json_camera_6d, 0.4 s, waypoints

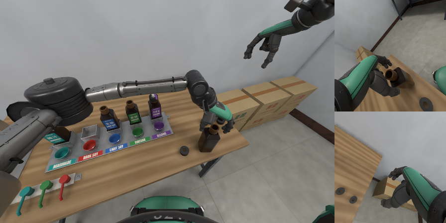R 353 -206 443, -1 68 73, -21 -72 66, 72, tips 15 3 124, 24 90 126, 6 90 126, -10 40 66, -21 39 59. L 180 68 434, 0 68 74, -100 -1 0, 74, tips 15 -2 125, 24 -91 125, 6 -91 125, -10 -40 66, -21 -39 60. Base. Head 0 41. Camera 516, 0 -68 -74
{"right": {"position": [0.353, -0.206, 0.443], "rotation": [-0.979, 0.147, -0.145, -0.206, -0.718, 0.665], "gripper": 0.072, "thumb": [0.015, 0.003, 0.124], "index": [0.024, 0.090, 0.126], "middle": [0.006, 0.090, 0.126], "ring": [-0.010, 0.040, 0.066], "little": [-0.021, 0.039, 0.059]}, "left": {"position": [0.180, 0.068, 0.434], "rotation": [-0.011, 0.736, -0.677, -1.000, -0.011, 0.004], "gripper": 0.074, "thumb": [0.015, -0.002, 0.125], "index": [0.024, -0.091, 0.125], "middle": [0.006, -0.091, 0.125], "ring": [-0.010, -0.040, 0.066], "little": [-0.021, -0.039, 0.060]}, "base": [0.000, 0.000, 0.000], "head": [-0.001, 0.722]}

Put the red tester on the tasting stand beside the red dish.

{"right": {"position": [0.353, -0.206, 0.443], "rotation": [-0.979, 0.147, -0.145, -0.206, -0.718, 0.665], "gripper": 0.073, "thumb": [0.015, 0.004, 0.124], "index": [0.024, 0.091, 0.126], "middle": [0.006, 0.091, 0.126], "ring": [-0.010, 0.040, 0.066], "little": [-0.021, 0.039, 0.059]}, "left": {"position": [0.180, 0.094, 0.463], "rotation": [-0.010, 0.736, -0.677, -1.000, -0.010, 0.004], "gripper": 0.074, "thumb": [0.015, -0.003, 0.125], "index": [0.024, -0.091, 0.125], "middle": [0.006, -0.091, 0.125], "ring": [-0.010, -0.040, 0.066], "little": [-0.021, -0.039, 0.059]}, "base": [0.000, 0.000, 0.000], "head": [-0.001, 0.722]}
